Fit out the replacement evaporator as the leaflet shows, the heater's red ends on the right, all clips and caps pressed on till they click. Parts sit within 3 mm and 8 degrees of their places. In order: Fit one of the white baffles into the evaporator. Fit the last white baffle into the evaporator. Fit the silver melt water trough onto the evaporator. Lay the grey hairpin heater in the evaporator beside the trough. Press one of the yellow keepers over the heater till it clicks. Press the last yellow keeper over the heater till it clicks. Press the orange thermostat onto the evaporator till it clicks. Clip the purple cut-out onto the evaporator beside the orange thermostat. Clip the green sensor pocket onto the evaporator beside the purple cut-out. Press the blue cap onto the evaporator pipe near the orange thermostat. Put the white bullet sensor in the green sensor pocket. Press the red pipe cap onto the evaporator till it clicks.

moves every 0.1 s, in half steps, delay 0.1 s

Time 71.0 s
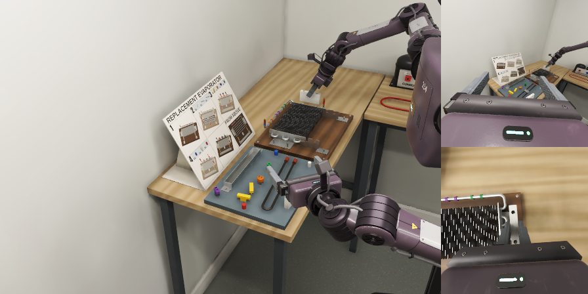C533 R590735704460589522548500588015e670635648 L538656470471507595596502529110e634672397

hold
R503496497500500500500
R501500496
R499510497
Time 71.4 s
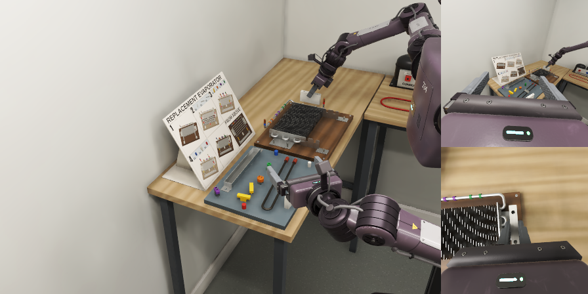C533 R591735704460589522548500588015e670635648 L538656469471507595596502529110e634672397

R499520497
R499524497499502502500
R499524497
R501522498
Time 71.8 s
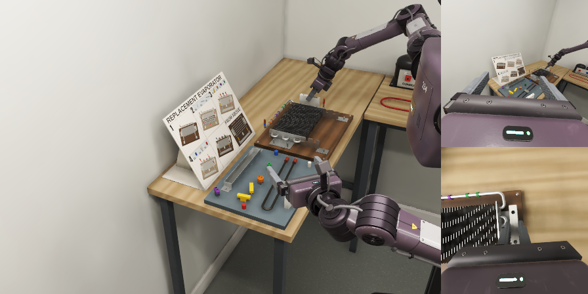C533 R590740704460589522549500587015e667636649 L538656470471507595596502529110e634672397

R501516496
hold
R503502497
hold
hold
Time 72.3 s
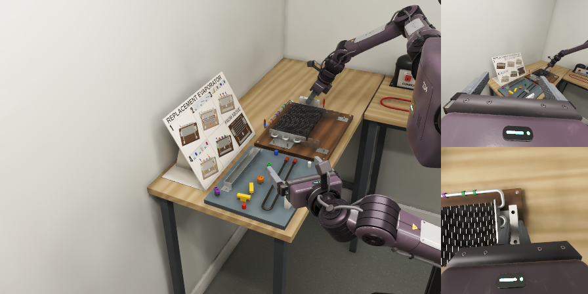C533 R590743704460589523549500587015e666637649 L538656469471507595596502529110e634672397

R503504499500500500517
hold
hold
hold
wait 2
